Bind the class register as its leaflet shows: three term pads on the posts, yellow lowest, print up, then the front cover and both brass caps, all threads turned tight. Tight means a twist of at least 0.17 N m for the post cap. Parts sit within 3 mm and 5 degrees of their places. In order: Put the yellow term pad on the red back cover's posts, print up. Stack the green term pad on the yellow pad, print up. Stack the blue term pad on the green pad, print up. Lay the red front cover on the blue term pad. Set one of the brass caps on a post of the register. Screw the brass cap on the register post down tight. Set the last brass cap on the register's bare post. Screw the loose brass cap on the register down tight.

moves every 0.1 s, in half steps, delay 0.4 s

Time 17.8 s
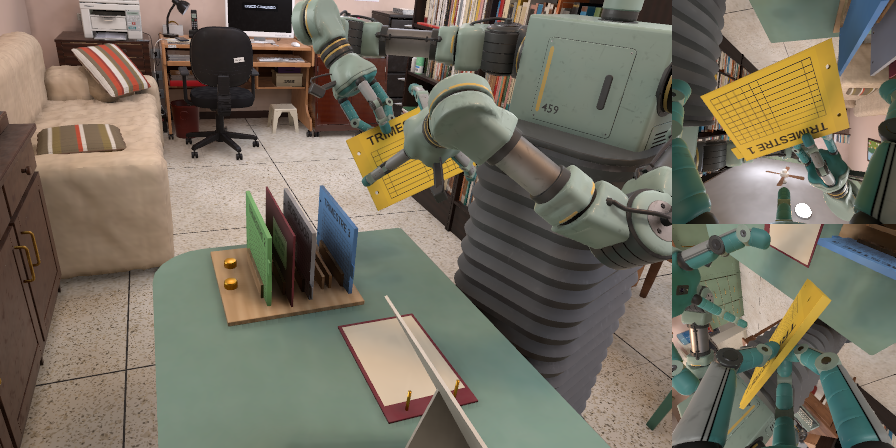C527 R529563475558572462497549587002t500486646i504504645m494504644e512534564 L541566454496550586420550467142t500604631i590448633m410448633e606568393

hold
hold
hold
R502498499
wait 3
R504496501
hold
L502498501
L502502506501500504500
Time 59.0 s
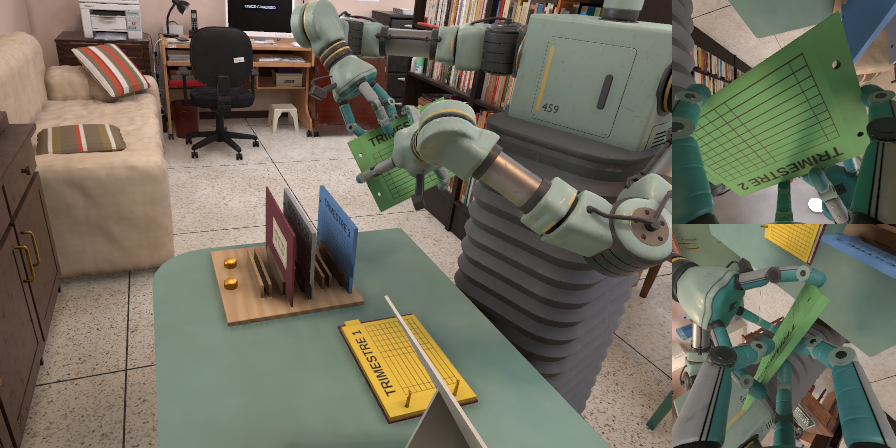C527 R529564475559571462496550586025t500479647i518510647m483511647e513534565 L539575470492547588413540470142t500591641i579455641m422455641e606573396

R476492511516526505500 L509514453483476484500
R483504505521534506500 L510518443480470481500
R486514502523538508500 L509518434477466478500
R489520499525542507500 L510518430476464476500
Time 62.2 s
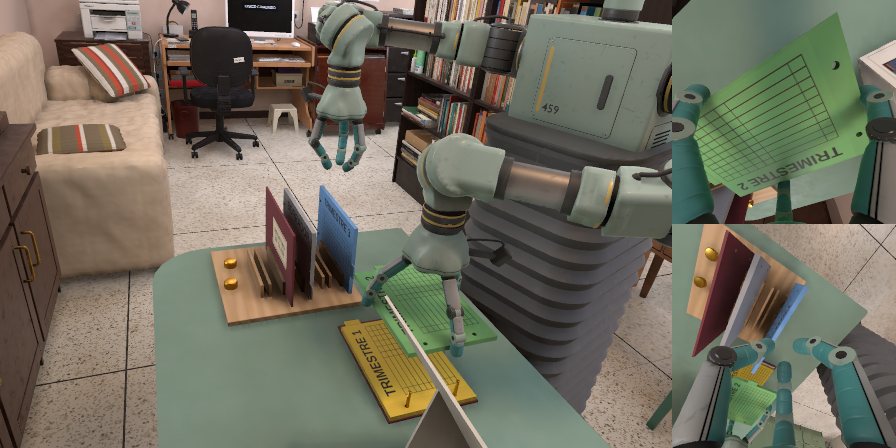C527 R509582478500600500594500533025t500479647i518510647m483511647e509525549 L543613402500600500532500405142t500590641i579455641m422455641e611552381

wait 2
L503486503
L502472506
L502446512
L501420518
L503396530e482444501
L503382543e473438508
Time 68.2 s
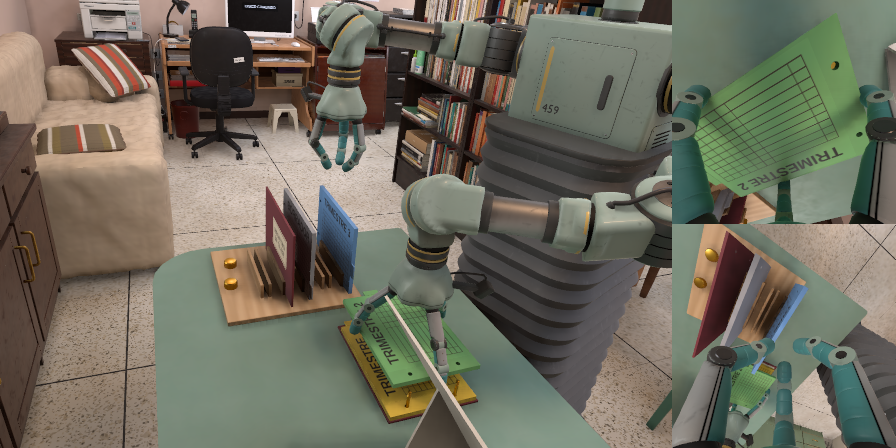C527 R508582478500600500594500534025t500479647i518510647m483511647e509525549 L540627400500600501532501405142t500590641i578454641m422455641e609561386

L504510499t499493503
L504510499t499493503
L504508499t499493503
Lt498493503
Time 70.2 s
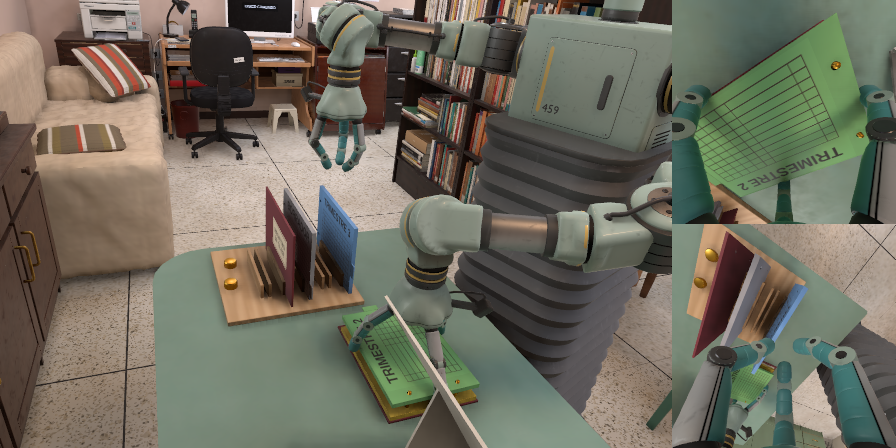C527 R509582478500600500594500534025t500479647i518510647m483511647e509525549 L540634399500600501532501405142t500590641i578454641m422455641e609564387

Lt498493503m515505506
Lt498493503
Lt498493503
Lt498493503
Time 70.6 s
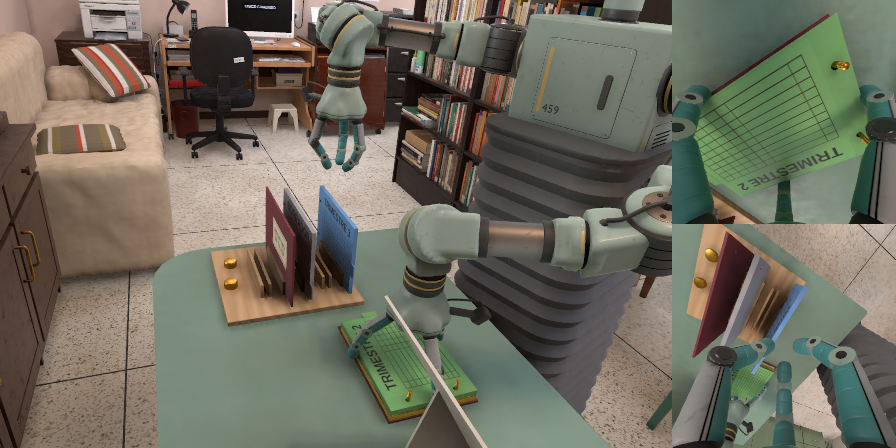C527 R509582478500600500594500534025t500479647i518510647m483511647e509525549 L540636399500600501532501405142t500590641i578455641m422455641e609566388

Lt498493503
Lt498495502i489505505m511504505
Lt499498501i496502502m504501502
Lt500501500i501500500m499500500
Lt500502498i502499498m498499498
Lt500503497i502498497m497498497
Lt500504496i503497496m496497496
L504498499t500511492i510494493m491494493
Lm491495494
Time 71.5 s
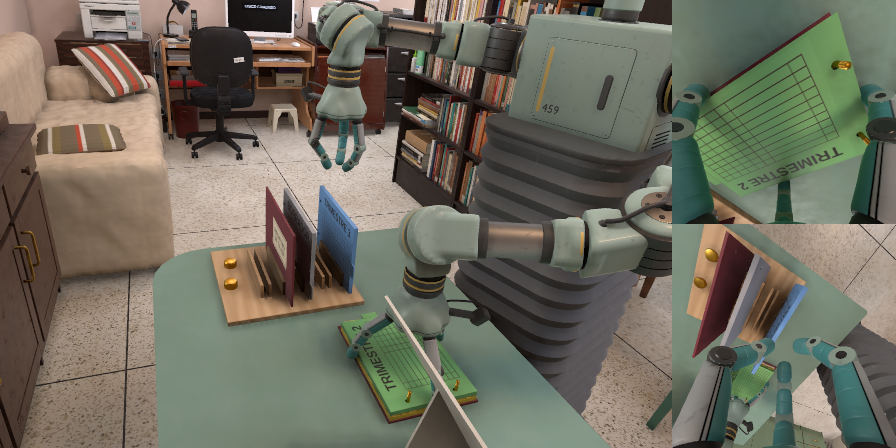C527 R508582478500600500594500533025t500479647i518510647m483511647e509525549 L539636399500600501532501405142t500592641i580454640m421455641e609566389

hold
Lt500503498
hold
hold
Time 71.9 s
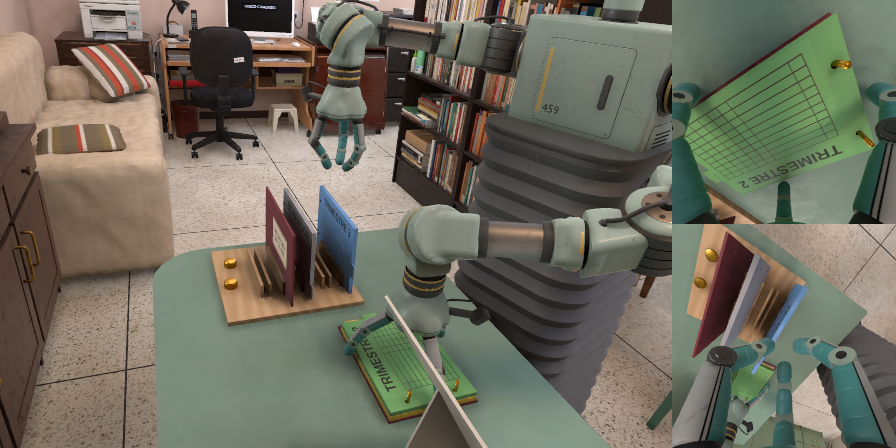C527 R508582478500600500594500533025t500479647i518510647m483511647e509525549 L539636399500600501532501405142t500601633i588449634m413450635e609566388

hold
L504496501
L504492501
L504482501
L502470501
L502450501
L503434503502502499500
L504422505505506503500
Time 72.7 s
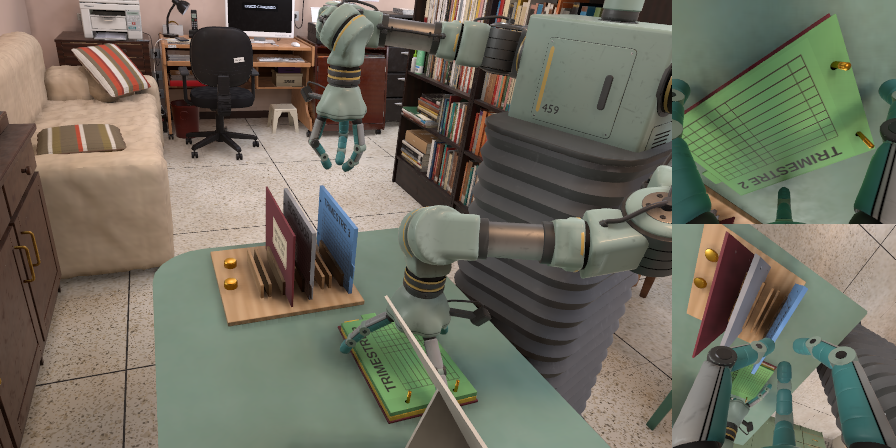C527 R508582478500600500594500534025t500479647i518510647m483511647e509525549 L540636399500600501532501405142t500604631i590448633m410448633e609565388

L506418513509512508500
L506418519514520512500
L507420529520526517500
L506420534525530520500
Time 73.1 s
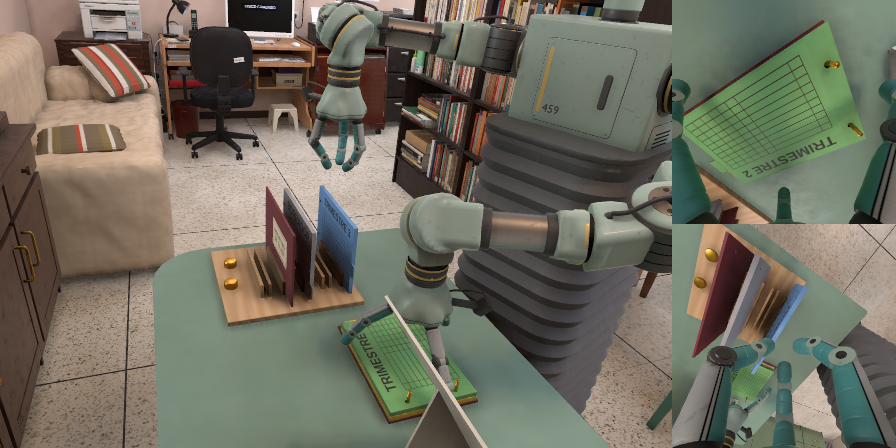C527 R508582478500600500594500534025t500479647i518510647m483511647e509525549 L540629399500600501532501405142t500604631i590448633m410448633e609561386

L507422538527534521500
L508424539528536523500
L506426540530538522500
L506426540530538522500
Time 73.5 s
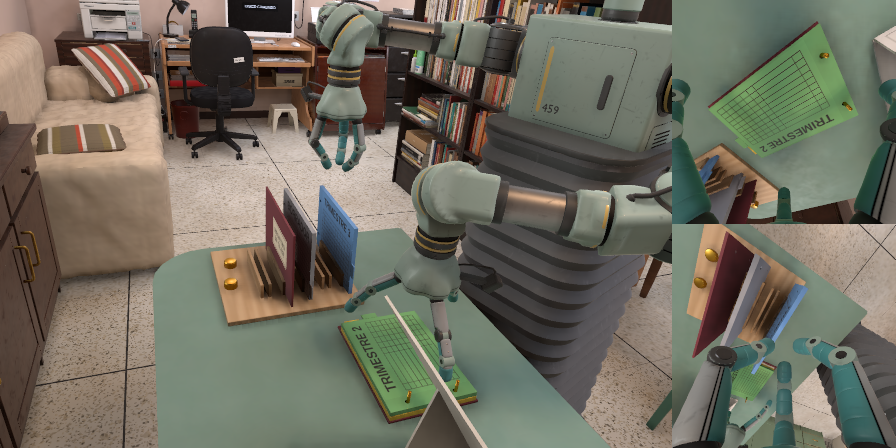C527 R509582478500600500594500534025t500479647i518510647m483511647e509525549 L540617402494599509522510403142t500604631i590448633m410448633e613557381

L506426540530538522500
L506426540530536522500
L506426540528536525500
L504426541528536525500
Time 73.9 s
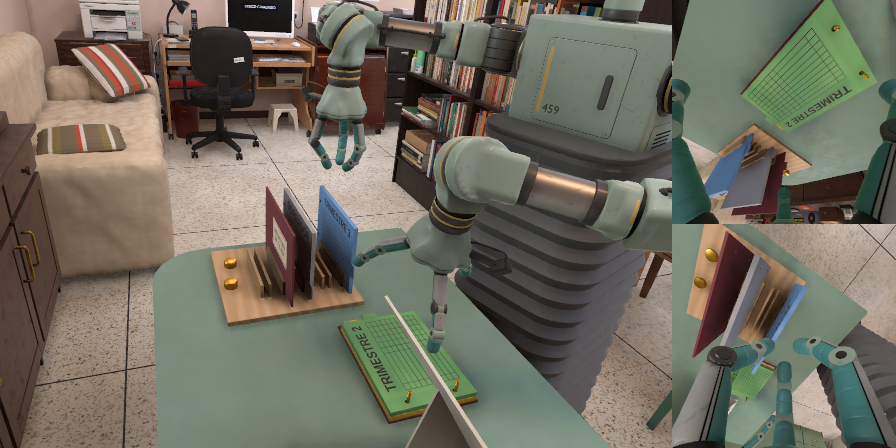C527 R509582478500600500594500533025t500479647i518510647m483511647e509525549 L540606409486596525501526403142t500604631i590448633m410448633e617555377

L506426540530536524500
L504426541530536522500
L504426541530536522500e488502508
L504426541530538522500
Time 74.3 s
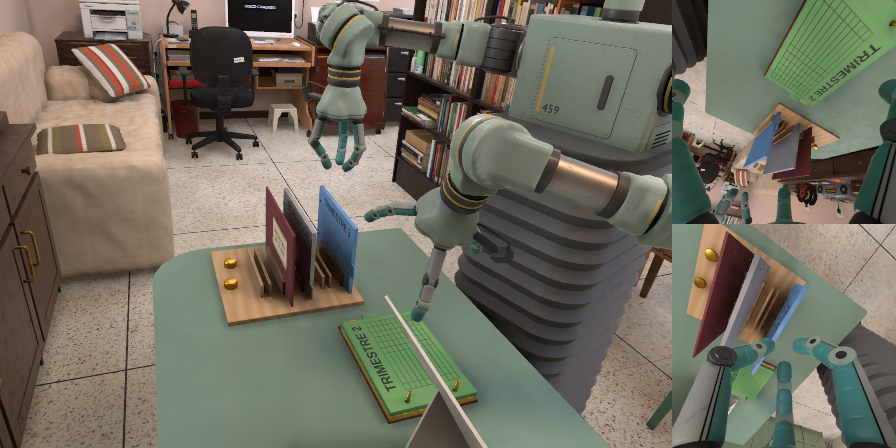C527 R509582478500600500594500533025t500479647i518510647m483511647e509525549 L540595415482589543479539410142t500604631i590448633m410448633e620555376

L504426541530538524500
L504426541530538524500
L505426543528536525500
L505426543528536523500
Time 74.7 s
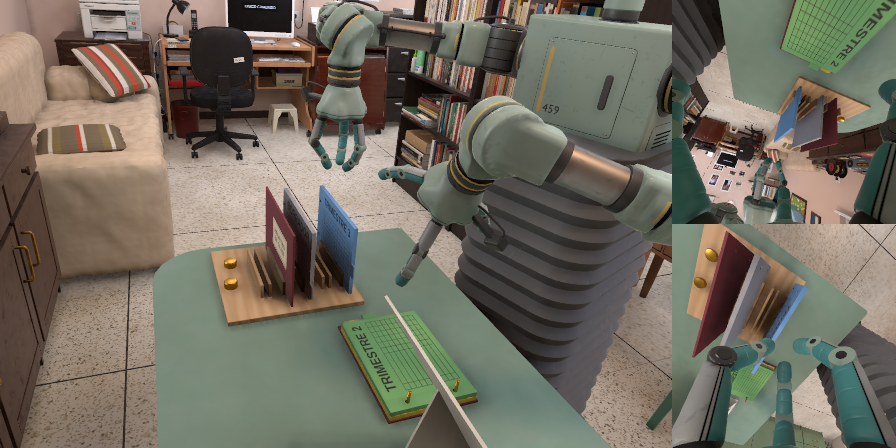C527 R509582478500600500594500533025t500479647i518510647m483511647e509525549 L541583422481578559457548423142t500604631i590448633m410448633e619555376

L505428543528536523500
L503434539527534521500
L504442534524530518500
L504454526519522515500
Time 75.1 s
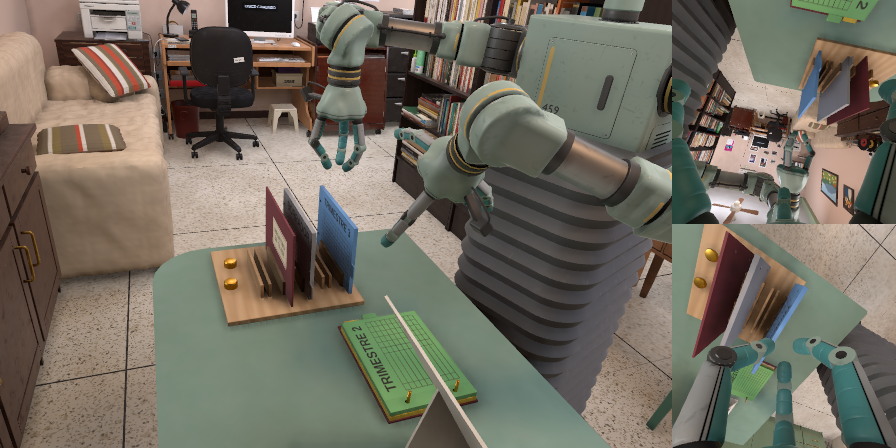C527 R509582478500600500594500533025t500479647i518510647m483511647e509525549 L541572428486566574437552442142t500604631i590448633m410448633e616554378

L503466518514516510500
L503478510
hold
hold
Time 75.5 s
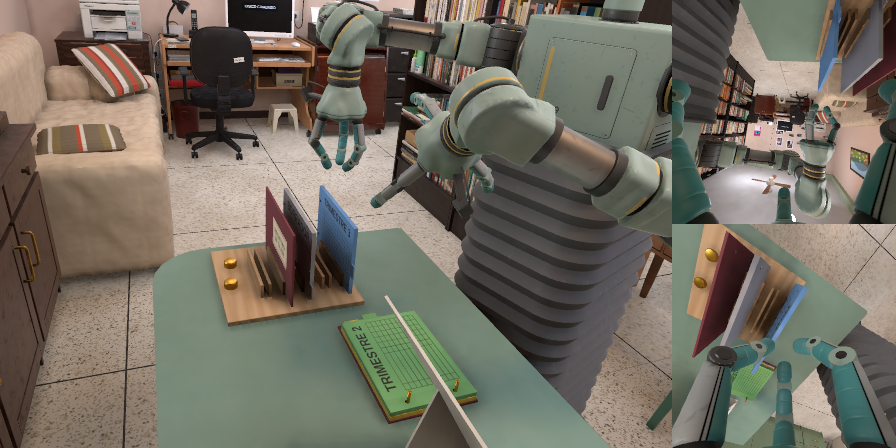C527 R509582478500600500594500534025t500479647i518510647m483511647e509525549 L541562435494554584423551461142t500604631i590448633m410448633e612552380

hold
L504498501
hold
hold
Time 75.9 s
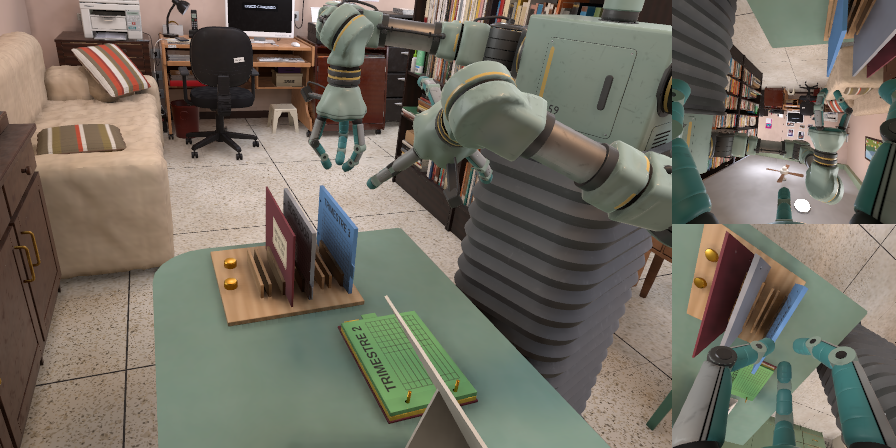C527 R509582478500600500594500534025t500479647i518510647m483511647e509525549 L541559436496550587420550468142t500604631i590448633m410448633e611552381

hold
hold
L504500501
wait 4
R504506499
R504516499
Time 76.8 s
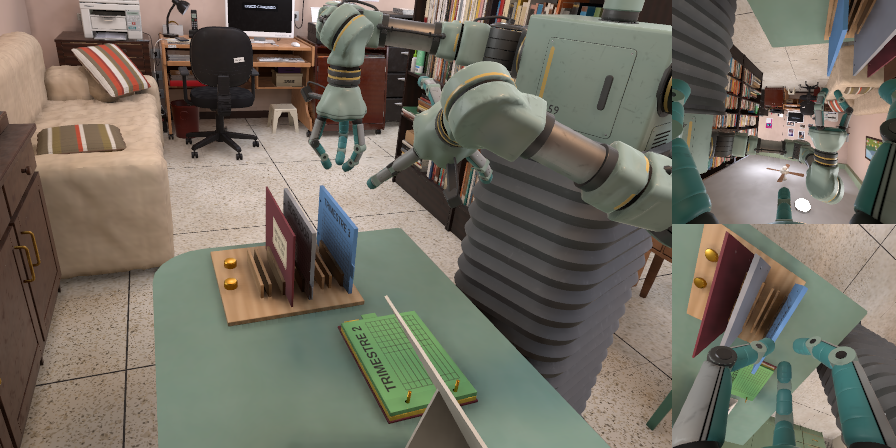C527 R509582478500600500594500533025t500479647i518510647m483511647e509525549 L541559436496550587420550468142t500604631i590448633m410448633e611552381

R504534499500502500500
R504552499
R502568499
R502578499
R502576499
R504568499
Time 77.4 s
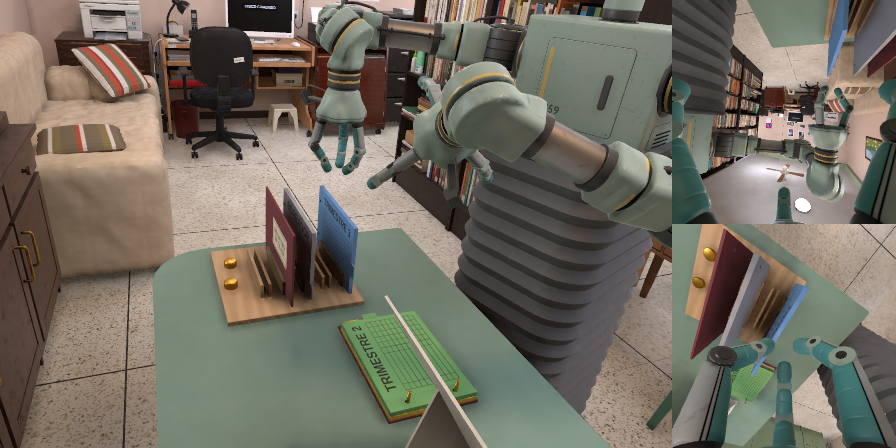C527 R509585478500600500594500533025t500479647i518510647m483511647e509527549 L541559436496550587420550468142t500604631i590448633m410448633e611552381

R504554499
R504540499
R502526501
R502516501
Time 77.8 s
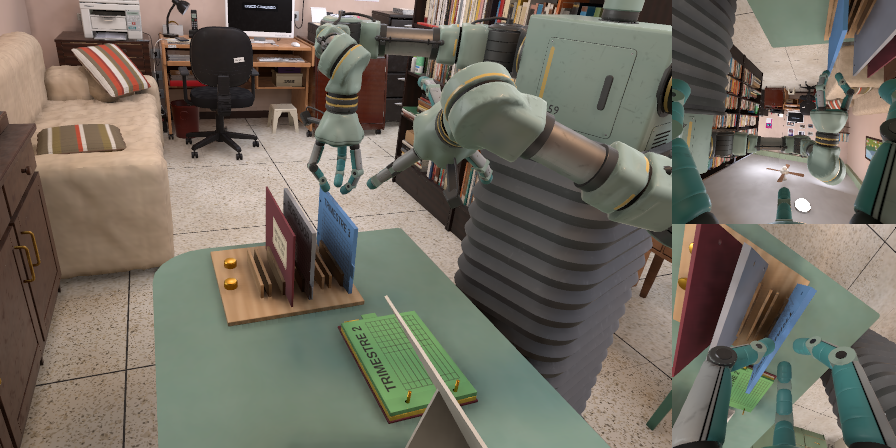C527 R508597478501600500594500533025t500479647i518510647m483511647e509534548 L541559436496550587420550468142t500604631i590448633m410448633e611552381

hold
hold
hold
hold
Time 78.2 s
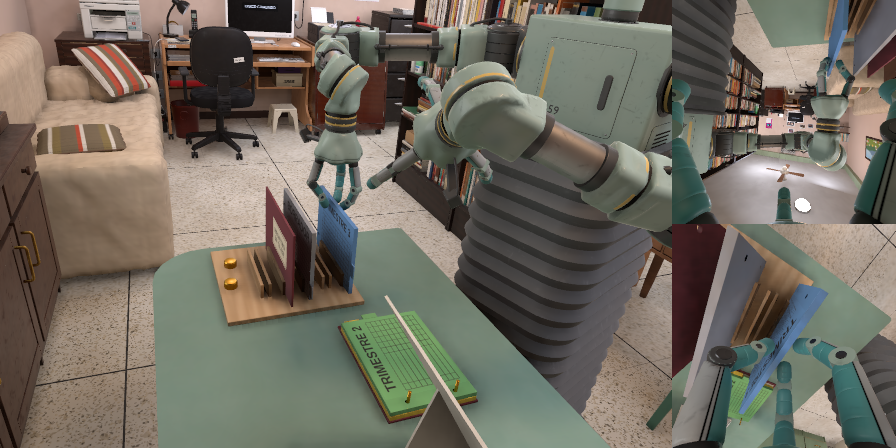C527 R509603478500600500595500533025t500479647i518510647m483511647e509537548 L541559436496550587420550468142t500604631i590448633m410448633e611552381

Rt500505500i496498500m503497500
Rt500506500i495497500m504497500
Rm504497500
Rt500506500i495497500m505497500
Rt500506500i495497500m505497500
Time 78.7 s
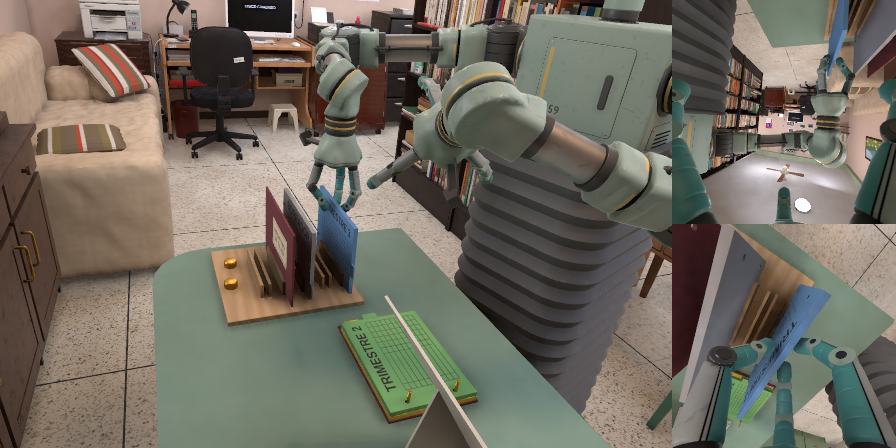C527 R508604478500600500595500533025t500479647i518510647m483511647e509538548 L541559436496550587420550468142t500604631i590448633m410448633e611552381

Rt500501500i495497500m505497500
Ri500499499m506497499
Rm506496499
Rt500501499i501500499m506496499
